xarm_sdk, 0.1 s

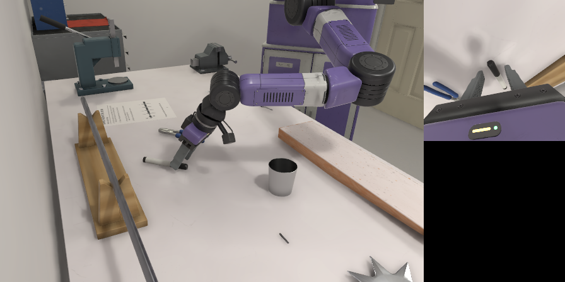R 743 -252 32, -5 -49 -87, 99 -11 0, 50. Camera 1510 117 541, -83 -30 -47, -34 94 1
arm.set_servo_cartesian([742.8, -252.2, 31.8, -179.9, 29.8, 83.8])
arm.set_gripper_position(388)

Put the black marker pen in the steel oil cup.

arm.set_servo_cartesian([742.8, -254.0, 17.6, -179.9, 29.7, 83.9])
